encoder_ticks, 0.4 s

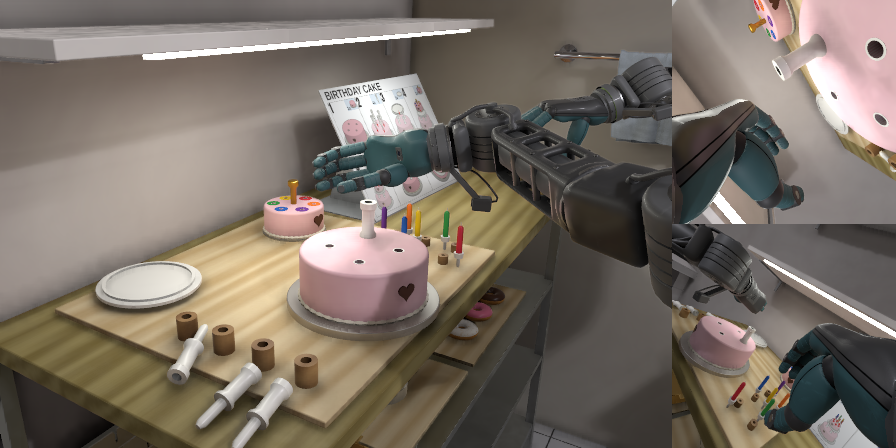R joints 59 49 -68 125 -152 45 -131, 528 -29 1048, 39 31 -87, 69 53 50, 50, tips 15 15 125, 21 79 126, 4 80 125, -12 80 122. L joints 62 42 -69 95 -6 -73 -8, 707 318 1063, 48 86 -17, -85 50 15, 50, tips 15 -14 124, 21 -79 125, 4 -80 125, -12 -79 122. Torso joints 356. Base. Camera 296 973 1288, 50 -80 -34, -85 -53 0
2725,2604,1271,3466,322,2565,557,50,15,15,125,21,79,126,4,80,125,-12,80,122,2755,2529,1267,3126,1984,1219,1952,50,15,-14,124,21,-79,125,4,-80,125,-12,-79,122,356,0,0,2048

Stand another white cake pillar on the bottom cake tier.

2726,2601,1270,3462,322,2564,556,50,15,15,125,21,79,126,4,79,125,-12,80,122,2756,2528,1267,3122,1983,1222,1951,50,15,-14,124,21,-79,125,4,-80,125,-12,-80,122,356,66,0,2115
